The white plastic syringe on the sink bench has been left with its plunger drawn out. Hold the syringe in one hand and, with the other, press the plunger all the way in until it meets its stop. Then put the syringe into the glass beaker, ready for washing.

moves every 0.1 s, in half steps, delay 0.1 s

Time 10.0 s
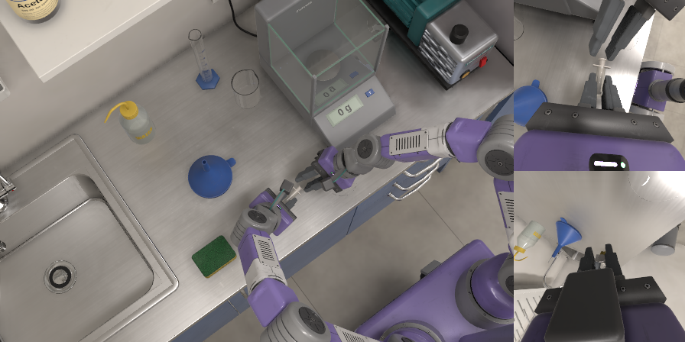C572 R502889368433574491564551442023e596797358 L495890358534580550569516429014e498799272

R491502491
hold
hold
R500500500500500500477
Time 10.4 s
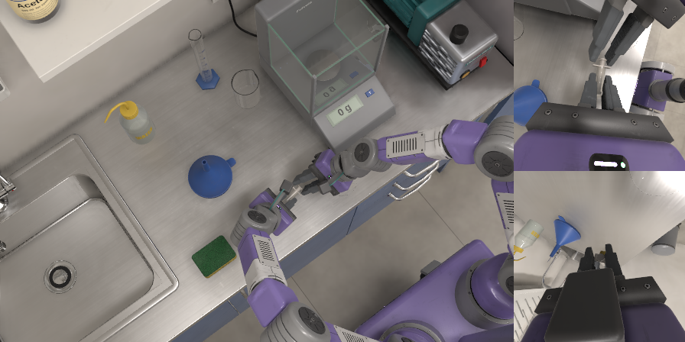C572 R501890366433574491564550442023e595797358 L494890358534580550569516429014e498799272

hold
hold
hold
hold
hold
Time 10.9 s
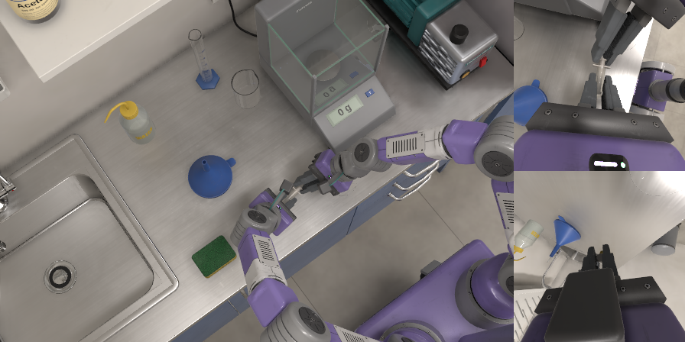C572 R501890366433574491564550442014e595797358 L494890358534580550569516429014e498799272

hold
hold
L500500500500500500510
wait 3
R501494502504500498500 L496496497500500500540
